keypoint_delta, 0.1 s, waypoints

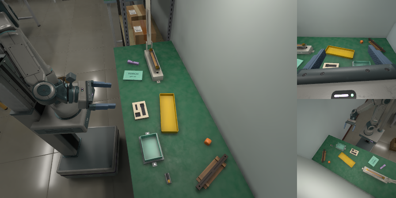R -156 509 409, 91 34 25, 28 -7 -96, 110. Base. Camera 888, 0 79 61, 100 0 0

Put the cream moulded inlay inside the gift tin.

R505509502508496471492501541 B500500500
